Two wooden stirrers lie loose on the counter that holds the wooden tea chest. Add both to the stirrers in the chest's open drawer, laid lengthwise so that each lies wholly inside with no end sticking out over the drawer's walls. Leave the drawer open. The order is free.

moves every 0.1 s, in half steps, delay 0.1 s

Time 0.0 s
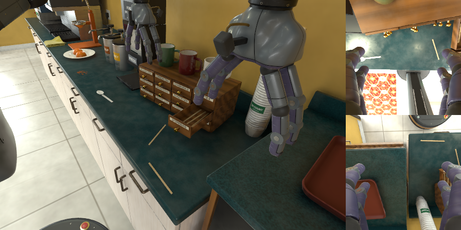C536 R537552323500600500440500580151t522413676i522587676m478587676r478413676e483490232 L477565448500600500560500420151t522588676i522412676m478412676r478588676e373516460

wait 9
L500500498t500499500i500501500m500501500r500499500
L501504484500506500500t500491500i500509500m500509500r500491500
L506510466502512498500t500488500i500512500m500512500r500488500
L510516443502518498500t500489500i500511500m500511500r500489500
L511522423502526498500t500492500i500511500m500511500r500489500
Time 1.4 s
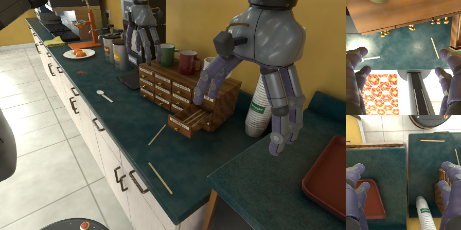C536 R537552323500600500440500580151t522413676i522587676m478587676r478413676e483490232 L478566445501600500556500417139t522579676i522421676m478421676r478579676e374516460

L512532408501534496500t500495500i500511500m500511500r500489500
L511540401501538496500t500495500i500511500m500511500r500489500
L509550399501544494500t500494500i500511500m500511500r500489500e526504495
L505558400501548494500t500493500i500511500m500511500r500489500
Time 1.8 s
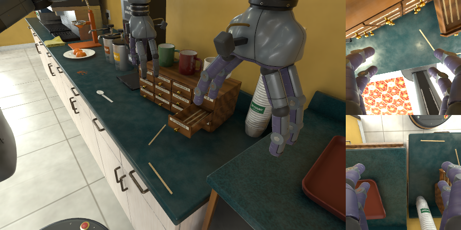C536 R537552323500600500441500580151t522413676i522587676m478587676r478413676e483490232 L481573426503600502535500406117t522570676i522434676m478434676r478566676e379517460

L503560402501550492500t500492500i500511500m500511500r500489500
L501562402499552492500t500492500i500511500m500511500r500489500
L501566402497552492500t500491500i500512498m500512498r500488498
L501566404497552492500t500491499i500512492m500512492r500488492
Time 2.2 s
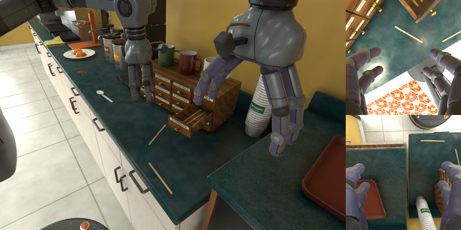C536 R537552323500600500440500580151t522413676i522587676m478587676r478413676e483490232 L482588401509600500492501400092t522560676i522449676m478449676r478551676e388522459

L502566406497554492500t500491500i500512486m500512486r500488486e541522491
L502566406497554492500t500491500i500512483m500512483r500488483e545524488
L504568408495550493500t500488492i500511488m500511488r500489488e548530485
L509568411495548493500t500488486i500510493m500510493r500490493
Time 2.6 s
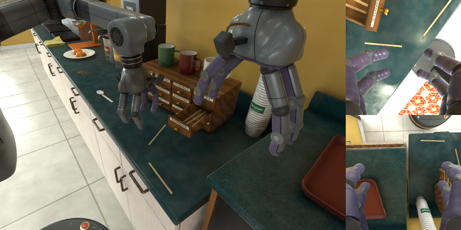C536 R537552323500600500440500580151t522413676i522587676m478587676r478413676e483490232 L483601383513599495458501409066t522549676i522464663m478464663r478536663e396525457

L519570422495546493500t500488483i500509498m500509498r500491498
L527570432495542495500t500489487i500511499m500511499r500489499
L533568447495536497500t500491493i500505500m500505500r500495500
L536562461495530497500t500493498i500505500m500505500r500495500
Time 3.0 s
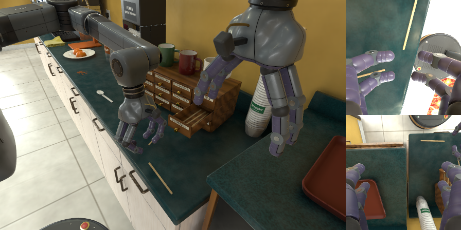C536 R537552323500600500441500580151t522413676i522587676m478587676r478413676e483490232 L487616364513598487429500430038t522533658i522476656m478476656r478524656e409534451

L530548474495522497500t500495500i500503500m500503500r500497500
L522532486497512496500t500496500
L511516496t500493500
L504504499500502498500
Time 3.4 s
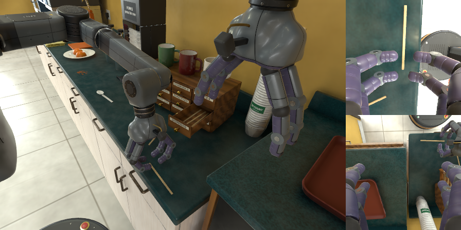C536 R537552323500600500440500580151t522413676i522587676m478587676r478413676e483490232 L493627358512598482418499443025t522525656i522481656m478481656r478519656e416541447

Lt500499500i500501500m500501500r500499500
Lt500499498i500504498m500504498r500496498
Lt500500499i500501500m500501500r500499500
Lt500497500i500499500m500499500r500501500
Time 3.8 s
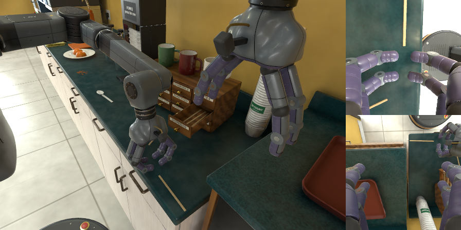C536 R537552323500600500441500580151t522413676i522587676m478587676r478413676e483490232 L494627357512598482417500444020t522521656i522482656m478482656r478518656e416541446

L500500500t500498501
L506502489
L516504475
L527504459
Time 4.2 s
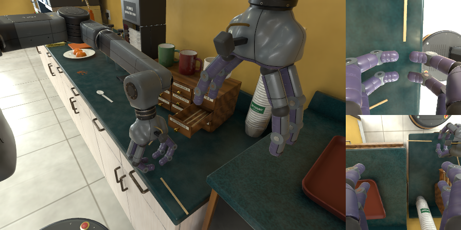C536 R537552323500600500441500580151t522413676i522587676m478587676r478413676e483490232 L494628357512598482417500444018t522519656i522482656m478482656r478518656e417541446

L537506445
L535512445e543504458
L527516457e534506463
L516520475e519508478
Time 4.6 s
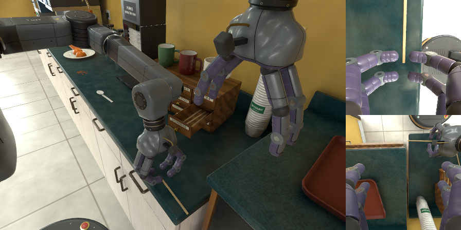C536 R537552323500600500441500580151t522413676i522587676m478587676r478413676e483490232 L501630346512598482417500444018t522519656i522482656m478482656r478518656e427543437

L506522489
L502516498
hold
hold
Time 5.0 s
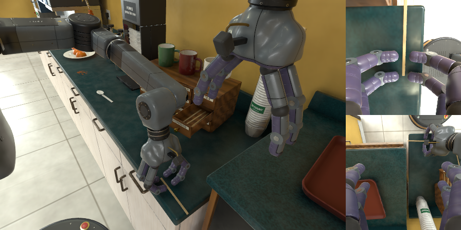C536 R537552323500600500440500580151t522413676i522587676m478587676r478413676e483489232 L504633343512598482417500444018t522519656i522482656m478482655r478518655e430544433

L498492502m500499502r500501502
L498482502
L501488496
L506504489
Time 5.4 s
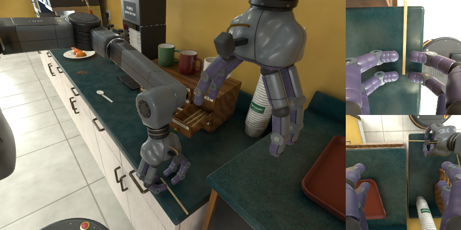C536 R537552323500600500441500580151t522413676i522587676m478587676r478413676e483489232 L504631343512598482417500444018t522519656i522482656m478481656r478519656e429544434

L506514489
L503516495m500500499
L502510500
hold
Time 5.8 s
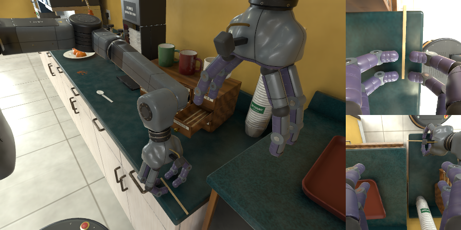C536 R537552323500600500441500580151t522413676i522587676m478587676r478413676e483489232 L505633341512598482417500444018t522519656i522482656m478482655r478518655e431545432

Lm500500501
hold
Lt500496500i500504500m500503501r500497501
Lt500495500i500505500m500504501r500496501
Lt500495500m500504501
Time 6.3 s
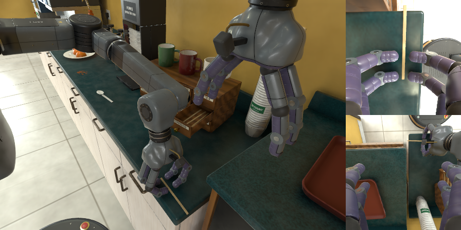C536 R537552323500600500440500580151t522413676i522587676m478587676r478413676e483489232 L505633341512598483417500444016t522518656i522482656m478482655r478518655e431545432

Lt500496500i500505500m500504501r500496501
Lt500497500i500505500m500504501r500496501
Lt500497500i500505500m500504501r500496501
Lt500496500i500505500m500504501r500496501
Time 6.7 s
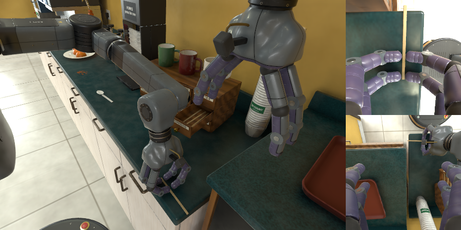C536 R537552323500600500440500580151t522413676i522587676m478587676r478413676e483489232 L505633341512598483417500444003t522511656i522489656m478488655r478512655e431545432

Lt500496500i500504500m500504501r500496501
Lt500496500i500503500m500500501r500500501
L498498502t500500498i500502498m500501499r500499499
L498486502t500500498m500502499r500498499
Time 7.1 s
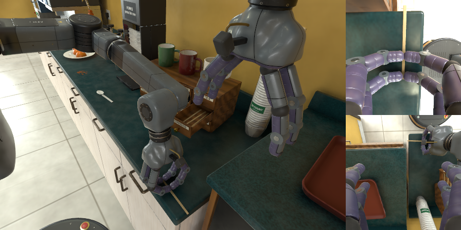C536 R537552323500600500440500580151t522413676i522587676m478587676r478413676e483489232 L505633341512598483417500444000t522508657i522492656m478490656r478510656e431545432

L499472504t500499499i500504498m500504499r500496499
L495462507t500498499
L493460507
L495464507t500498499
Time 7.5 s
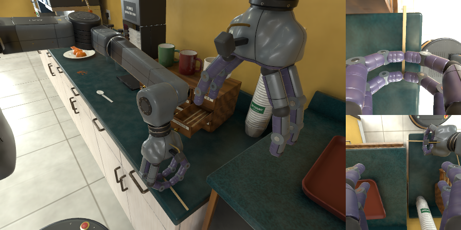C536 R537552323500600500440500580151t522413676i522587676m478587676r478413676e483489232 L504628342512598482417500444000t522509656i522493656m478490656r478510656e430542434

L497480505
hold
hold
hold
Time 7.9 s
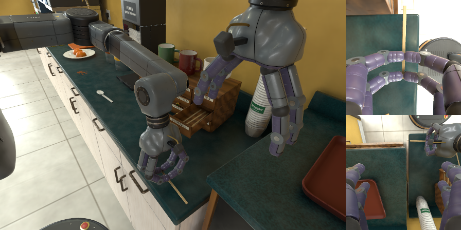C536 R537552323500600500441500580151t522413676i522587676m478587676r478413676e483489232 L504623343512598482417500444000t522509656i522493656m478490657r478510656e429540435

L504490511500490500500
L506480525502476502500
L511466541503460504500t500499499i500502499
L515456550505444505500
